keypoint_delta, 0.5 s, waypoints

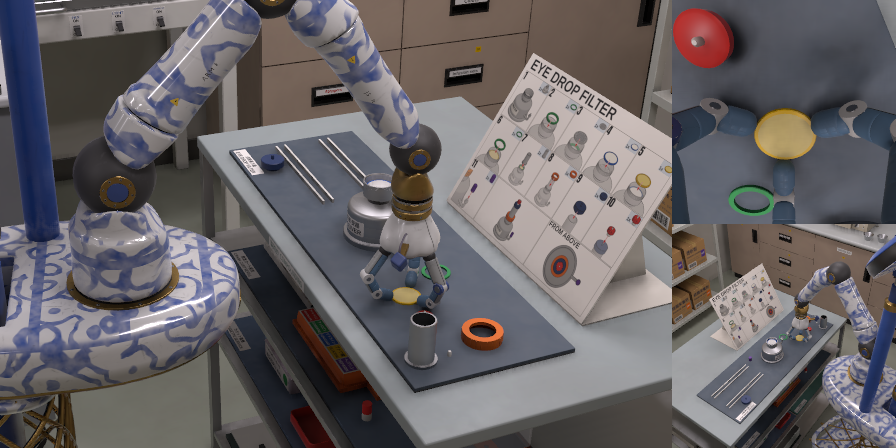R 131 939 1446, 1 100 0, -72 0 69, 44, tips 0 -31 133, 26 15 132, -26 15 133. Base. Camera 949, 1 49 87, 100 -2 0

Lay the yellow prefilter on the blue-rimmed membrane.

R500496500486499513514499487t500508497i491495497m510494495 B500500500
